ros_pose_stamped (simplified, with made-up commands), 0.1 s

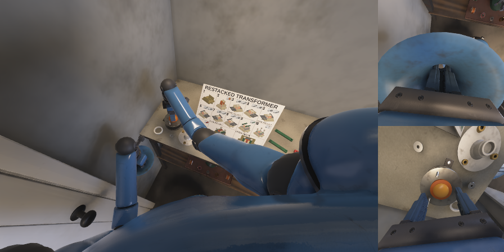R 638 -83 96, 0 0 -100, -99 16 0, 65. L 400 146 53, 0 0 -100, -65 -76 0, 13. Base. Head -17 57. Camera 97 -21 798, 52 -16 -84, -30 -96 0
right_pose: {position: {x: 0.6384, y: -0.0830, z: 0.0959}, orientation: {x: -0.646, y: 0.763, z: 0.001, w: 0.002}}
right_gripper: {position: 0.0654}
left_pose: {position: {x: 0.4001, y: 0.1457, z: 0.0531}, orientation: {x: 0.937, y: -0.349, z: 0.000, w: 0.002}}
left_gripper: {position: 0.0132}
base: {forward: 0.0000, left: 0.0000, turn_left: 0.000}
head: {pan: -0.301, tilt: 0.999}

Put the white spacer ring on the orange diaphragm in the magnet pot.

right_pose: {position: {x: 0.6321, y: -0.0569, z: 0.1165}, orientation: {x: -0.646, y: 0.763, z: 0.001, w: 0.001}}
left_pose: {position: {x: 0.4000, y: 0.1457, z: 0.0536}, orientation: {x: 0.937, y: -0.349, z: 0.000, w: 0.001}}
left_gripper: {position: 0.0182}
